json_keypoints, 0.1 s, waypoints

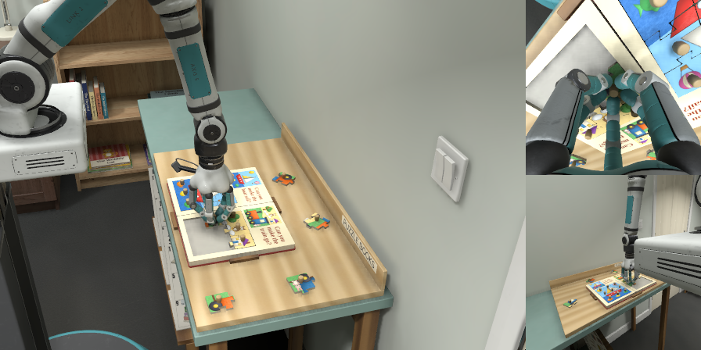R 441 -33 52, 0 0 -100, 100 -5 0, 18, tips 0 -16 147, 15 -4 147, 10 14 146, -11 14 147, -16 -5 146. Base. Camera 228 -1215 911, 24 82 -53, 96 -27 1
{"arm": {"points": [441.2, -32.7, 172.4, 421.7, -31.9, 52.4, 460.0, -33.8, 52.3], "thumb": [0.0, -16.0, 146.8], "index": [15.1, -4.0, 147.0], "middle": [10.1, 14.4, 146.5], "ring": [-10.7, 14.5, 146.6], "little": [-16.0, -5.4, 145.9]}, "base": [0.0, 0.0, 0.000]}

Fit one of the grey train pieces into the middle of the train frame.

{"arm": {"points": [441.7, -32.5, 192.7, 420.6, -31.6, 72.8, 462.2, -33.7, 72.7], "thumb": [0.0, -18.2, 146.9], "index": [17.2, -5.3, 147.2], "middle": [10.0, 13.7, 146.3], "ring": [-10.8, 15.6, 146.7], "little": [-18.0, -5.4, 147.0]}, "base": [-0.2, -0.3, 0.000]}
